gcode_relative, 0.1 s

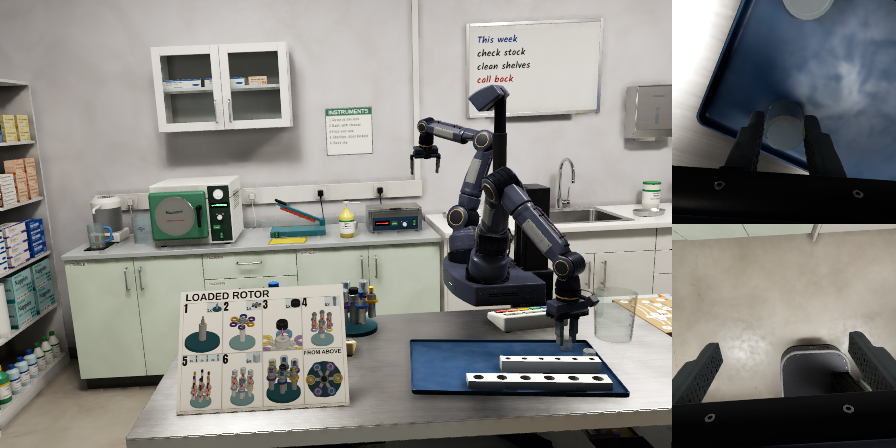R 169 -493 423, 1 -28 -96, -100 -4 0, 110. L -21 637 32, 0 0 -100, 96 27 0, 33. Base. Camera 662 2105 690, -2 -98 -19, -100 3 -4

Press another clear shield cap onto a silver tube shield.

T2 G91 G1 X0.0 Y0.0 Z0.0 A0.0 B0.0 C0.0 S0.3
